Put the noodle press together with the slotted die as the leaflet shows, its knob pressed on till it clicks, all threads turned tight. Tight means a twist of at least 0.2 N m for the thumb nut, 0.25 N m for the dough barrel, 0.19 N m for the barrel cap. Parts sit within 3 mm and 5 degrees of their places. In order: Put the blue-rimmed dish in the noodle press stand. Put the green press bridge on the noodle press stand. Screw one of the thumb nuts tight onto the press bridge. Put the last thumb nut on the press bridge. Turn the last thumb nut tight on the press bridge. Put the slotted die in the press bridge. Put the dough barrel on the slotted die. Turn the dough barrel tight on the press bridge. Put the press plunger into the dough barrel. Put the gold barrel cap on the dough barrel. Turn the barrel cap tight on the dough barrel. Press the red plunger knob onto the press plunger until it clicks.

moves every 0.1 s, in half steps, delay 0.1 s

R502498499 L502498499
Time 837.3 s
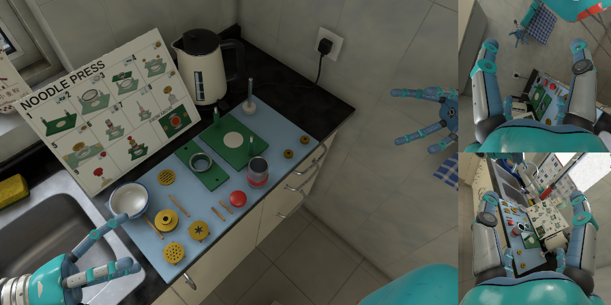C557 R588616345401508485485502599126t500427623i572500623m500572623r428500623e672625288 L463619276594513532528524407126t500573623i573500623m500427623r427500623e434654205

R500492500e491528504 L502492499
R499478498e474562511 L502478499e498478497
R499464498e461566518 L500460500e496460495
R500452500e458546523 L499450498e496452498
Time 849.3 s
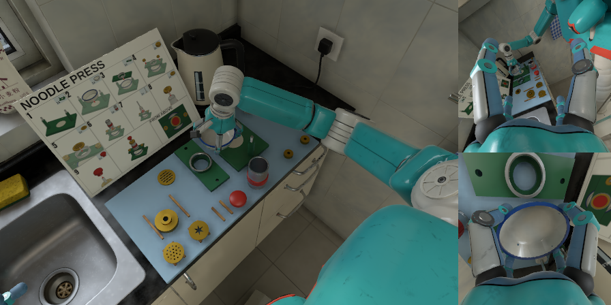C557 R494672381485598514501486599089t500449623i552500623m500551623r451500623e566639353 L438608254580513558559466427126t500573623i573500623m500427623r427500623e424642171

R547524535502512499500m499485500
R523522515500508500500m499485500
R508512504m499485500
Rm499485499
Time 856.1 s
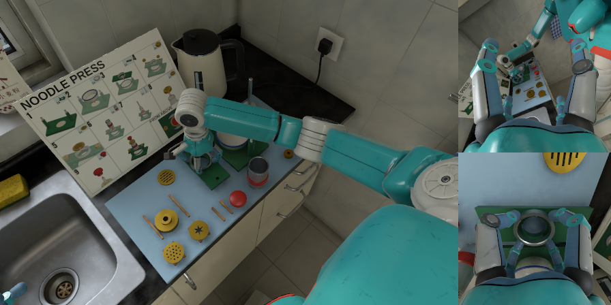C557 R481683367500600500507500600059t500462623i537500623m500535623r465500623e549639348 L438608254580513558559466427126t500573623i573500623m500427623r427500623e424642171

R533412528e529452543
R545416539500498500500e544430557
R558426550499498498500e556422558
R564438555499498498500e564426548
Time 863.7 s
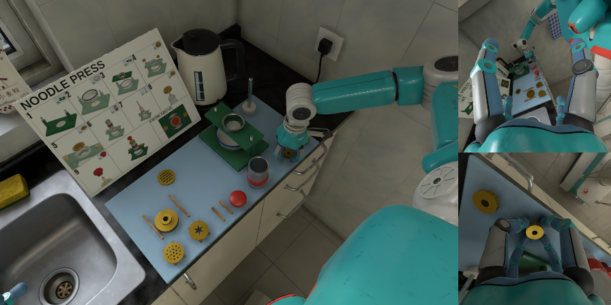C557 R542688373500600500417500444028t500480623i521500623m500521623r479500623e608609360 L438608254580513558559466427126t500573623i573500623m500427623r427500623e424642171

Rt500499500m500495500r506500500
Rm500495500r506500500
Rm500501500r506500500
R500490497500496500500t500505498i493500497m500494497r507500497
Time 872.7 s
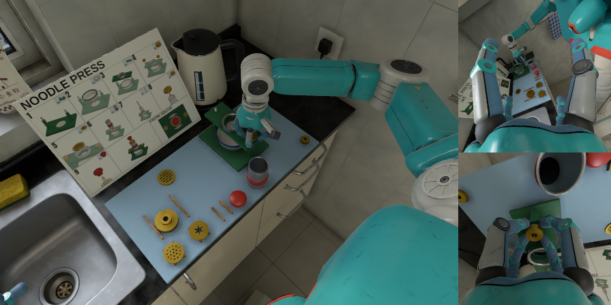C557 R515666373500600500404500529027t500480622i521500622m500520622r480500624e586615365 L438608254580513558559466427126t500573623i573500623m500427623r427500623e424642171

R502498499500382500500
R500496497500380500500m500498500r502500499
R502498499499380498500
R502498499500382500500m500500501
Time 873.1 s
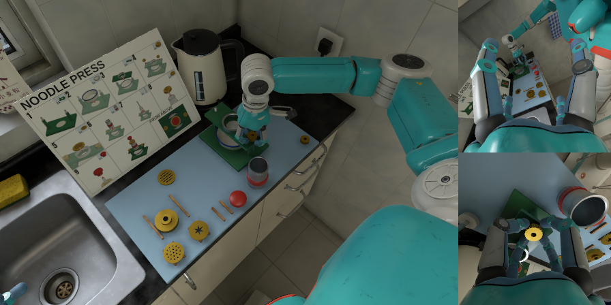C557 R515666373500600500417500444026t500480622i521500622m500519622r480500623e586612365 L438608254580513558559466427126t500573623i573500623m500427623r427500623e424642171

R502498499500382500500m500501500r503500499
R502496499500382500500
R502496499500382500500
R502496499500382500500t500501499
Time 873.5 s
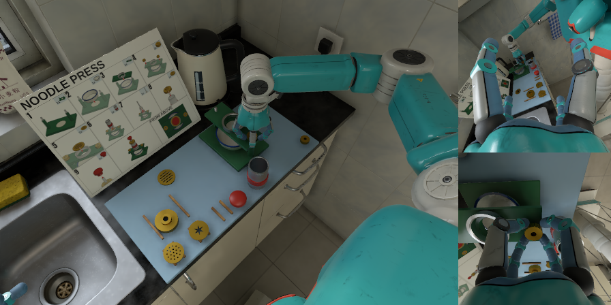C557 R515666373500600500492500400026t500479622i521500622m500519622r480500623e586610366 L438608254580513558559466427126t500573623i573500623m500427623r427500623e424642171

R502498499500380500500
R502498499500382500500t500499501i500500501m500500501r501500500
R502496499500400500500t500498501i497500501m500497501r499500500
R502496499500426500500t500498501i496500500
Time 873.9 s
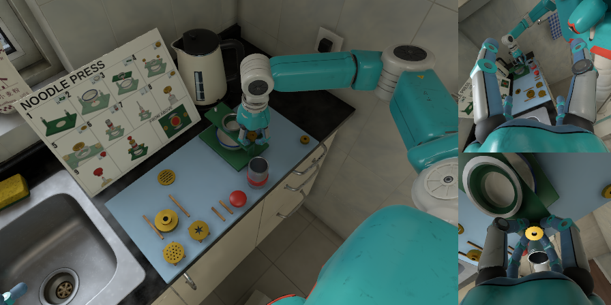C557 R515666373500600500580500440027t500479622i521500623m500519622r481500623e586608366 L438608254580513558559466427126t500573623i573500623m500427623r427500623e424642171

R502498499498456501500i495500500m500495500
Ri499500500m500495500
Rt500502499i496500498m500496498r503500499
Rt500511495i483500491m500485491r515500493
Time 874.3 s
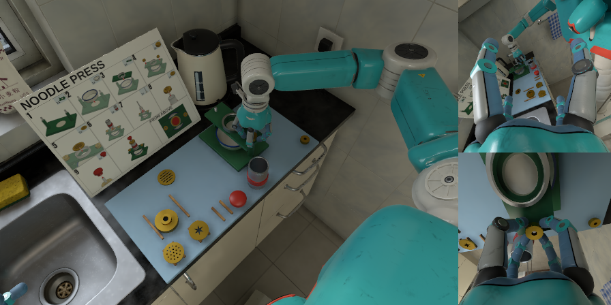C557 R516666373500600499596500473026t500477623i520500624m500517623r481500623e586607367 L438608254580513558559466427126t500573623i573500623m500427623r427500623e424642171

Rt500518491i473500483m500475483r525500485
R499496498500502500500t500520489i469500479m500471479r528500482
R499496498500520500500t500517491i472500483m500474483r524500485
R499496498501546502500t500518490i470500480m500472480r526500483
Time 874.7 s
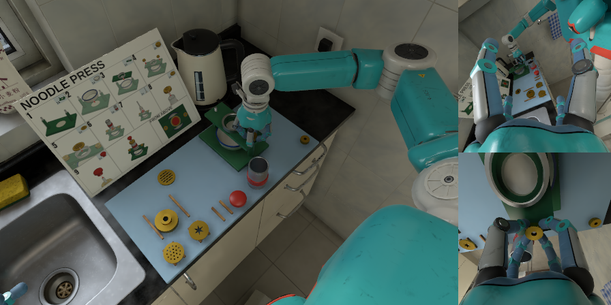C557 R516666373500600499596500472020t500481621i518500622m500514622r484500621e586607366 L438608254580513558559466427126t500573623i573500623m500427623r427500623e424642171

R499494498503578500500
R499494498500604500500
R499496498500616500500t500517491i473500483m500474483r524500485
R499496498500618500500t500513494i477500487m500478487r519500489
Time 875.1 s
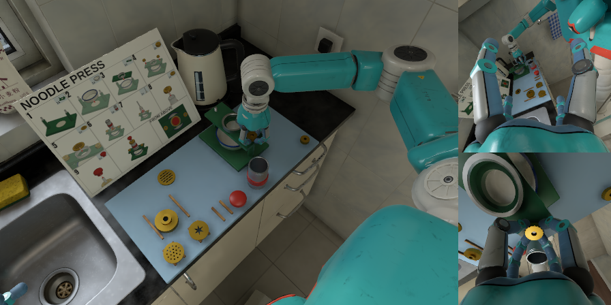C557 R515666372500600500567500426020t500481621i518500622m500514622r484500621e586608366 L438608254580513558559466427126t500573623i573500623m500427623r427500623e424642171

R499496498500620500500
R500496500500618500500i478500488m500480488r518500490e502504499
R502496499500618500500t500514493i476500487m500479487r520500489
R502496499500620500500t500513494i478500488m500480488r518500490
